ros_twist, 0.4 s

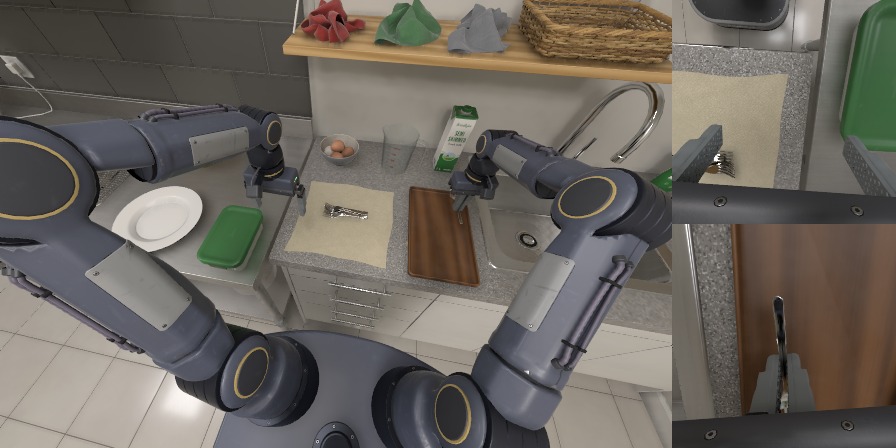R 605 -262 56, 0 0 -100, -13 99 0, 6. L 415 235 157, 0 0 -100, 1 100 0, 110. Base. Head 11 54. Camera 45 14 636, 58 12 -81, 20 -98 0

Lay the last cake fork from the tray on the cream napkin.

right_twist: {linear: {x: -0.018, y: 0.120, z: 0.035}, angular: {x: 0.00, y: 0.00, z: 0.63}}
right_gripper: {position: 0.000}
left_twist: {linear: {x: 0.000, y: 0.000, z: 0.000}, angular: {x: 0.00, y: 0.00, z: 0.00}}
left_gripper: {position: 0.110}
cmd_vel: {linear: {x: 0.000, y: 0.000}, angular: {z: 0.000}}
head: {pan: 0.00, tilt: 0.00}
